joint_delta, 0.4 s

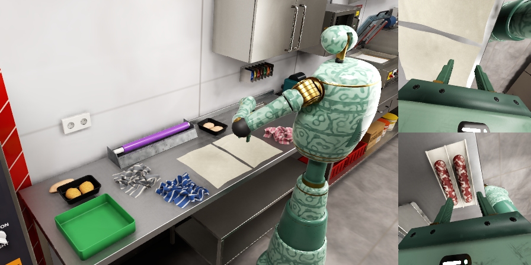R joints 12 53 7 64 85 -111 -74, 339 -631 170, 0 1 -100, -100 7 1, 55. L joints 42 44 -65 112 93 -112 6, 360 203 183, 0 0 -100, -100 0 0, 49. Torso joints 638. Base. Camera -657 1504 1105, 64 -60 -48, -67 -74 3

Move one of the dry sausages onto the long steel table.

R494520478506522516505500 L526510471506503520503500 T458 B500500500
